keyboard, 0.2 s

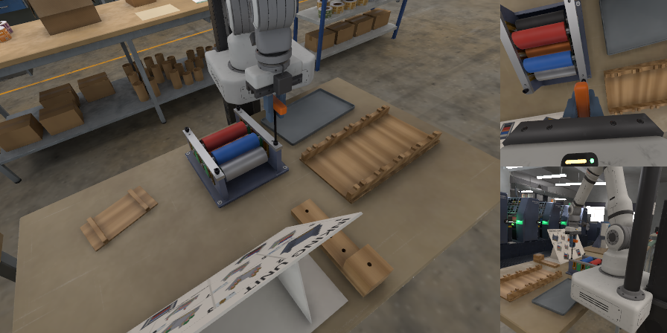R 25 354 492, 0 100 1, 89 0 45, 17. Base. Camera 552, -7 73 68, 100 9 0

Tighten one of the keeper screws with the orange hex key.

> q21 x17
